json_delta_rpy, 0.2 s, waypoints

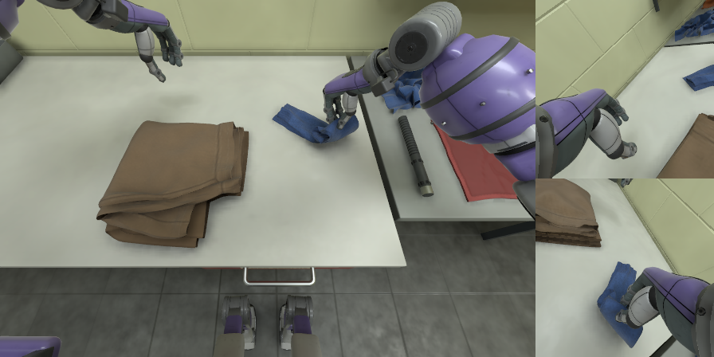R 519 -164 873, -13 -12 -98, 71 68 -18, 4, tips 16 34 125, 20 53 126, 4 52 126, -13 48 122. L 592 219 963, 0 0 -100, -94 34 0, 43, tips 15 -18 124, 21 -76 125, 4 -76 125, -13 -76 121. Base. Head 0 62. Camera 163 0 1251, 47 0 -88, 0 -100 0

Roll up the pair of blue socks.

{"right": {"position": {"x": 7.2, "y": 9.7, "z": -1.7}, "rotation": {"roll": -3.9, "pitch": 3.7, "yaw": 4.9}, "grip": 0.00, "thumb": {"thumb_x": 5.0, "thumb_y": 42.8, "thumb_z": -23.1}, "index": {"index_x": -1.6, "index_y": -23.7, "index_z": -12.1}, "middle": {"middle_x": 0.7, "middle_y": -13.9, "middle_z": -7.6}, "ring": {"ring_x": -0.2, "ring_y": -0.3, "ring_z": -0.5}}, "left": {"position": {"x": 0.0, "y": 0.1, "z": -0.2}, "rotation": {"roll": -0.1, "pitch": 0.0, "yaw": 0.0}, "grip": 0.45, "thumb": {"thumb_x": -0.4, "thumb_y": 0.0, "thumb_z": 0.0}, "index": {"index_x": 0.0, "index_y": -0.1, "index_z": 0.0}, "middle": {"middle_x": 0.0, "middle_y": -0.1, "middle_z": 0.0}, "ring": {"ring_x": 0.0, "ring_y": 0.5, "ring_z": 0.0}}, "base": {"forward": -0.1, "left": 0.2, "turn_left": 0.0}}
